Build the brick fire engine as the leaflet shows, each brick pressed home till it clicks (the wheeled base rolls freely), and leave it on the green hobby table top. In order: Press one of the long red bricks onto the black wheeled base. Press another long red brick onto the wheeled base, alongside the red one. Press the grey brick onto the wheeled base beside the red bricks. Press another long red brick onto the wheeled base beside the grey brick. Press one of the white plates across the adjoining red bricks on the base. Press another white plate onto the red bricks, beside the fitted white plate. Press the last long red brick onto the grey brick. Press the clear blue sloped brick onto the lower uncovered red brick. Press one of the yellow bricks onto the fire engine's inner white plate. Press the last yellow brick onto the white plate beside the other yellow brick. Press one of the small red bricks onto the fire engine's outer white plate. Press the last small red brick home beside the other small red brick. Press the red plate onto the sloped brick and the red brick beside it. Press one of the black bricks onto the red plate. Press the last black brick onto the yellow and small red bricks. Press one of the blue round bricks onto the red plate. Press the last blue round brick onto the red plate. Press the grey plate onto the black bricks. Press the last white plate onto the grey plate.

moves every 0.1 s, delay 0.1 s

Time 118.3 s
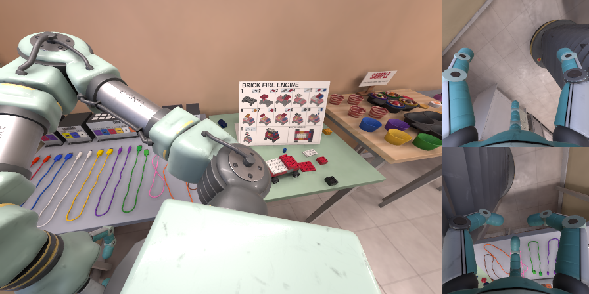C545 R439599259500600499415500553044t500470633i526515632m474515633e430521326 L423573141500600500491500600142t500582647i571459647m429459647e462544091 E420545

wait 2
R500495507500505500500
R499492515500511500500
R498492530500522500500
R497495544500532500500
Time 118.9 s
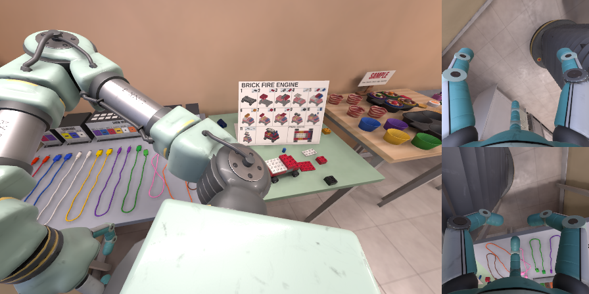C545 R438597263500600499421500562044t500470633i526515632m474515633e433521331 L423573141500600500491500600142t500582647i571459647m429459647e462544091 E420545

R496498559500543500500
R496499569500551500500
R500499574500555500500
R504499575501556500500
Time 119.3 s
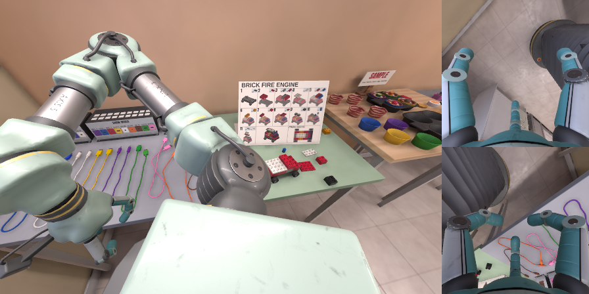C545 R436597283500600499465501594044t500470633i526515632m474515633e449525352 L423573141500600500491500600142t500582647i571459647m429459647e462544091 E420545

R510499574501556500500
R516499573501556500500
R523499571501556500500
R529499569501556500500
